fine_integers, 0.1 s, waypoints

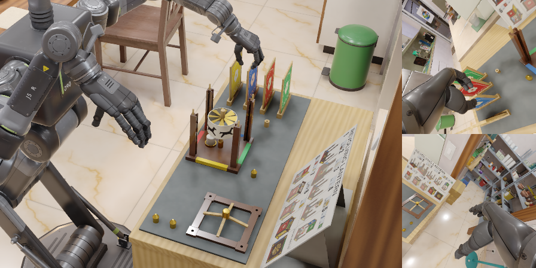R 415 -359 1366, 0 0 -100, 100 0 0, 96, tips 15 -12 123, 21 106 124, 4 106 125, -13 107 122, -28 104 102. L 471 473 1051, 1 21 -98, -100 -3 -1, 28, tips 15 -25 125, 23 -68 125, 6 -69 125, -10 -40 66, -22 -39 59. Base. Camera 867 -1164 2119, -25 73 -64, 94 35 3
41480,-35919,136610,-22198,-22209,8,9600,1494,-1202,12307,2112,10563,12425,394,10632,12533,-1255,10667,12163,-2815,10435,10223,47086,47306,105132,-21377,20740,2146,2806,1505,-2542,12459,2318,-6811,12516,622,-6884,12494,-972,-3998,6576,-2157,-3936,5947,0,0,0

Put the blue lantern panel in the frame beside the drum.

41505,-35958,136594,-22200,-22199,13,9600,1492,-1200,12307,2112,10562,12425,393,10631,12533,-1256,10666,12164,-2816,10434,10224,47139,52138,104725,-21297,20730,2204,2762,1471,-2618,12460,2314,-6737,12512,619,-6870,12544,-980,-4084,6471,-2139,-3946,5945,-16,20,-5
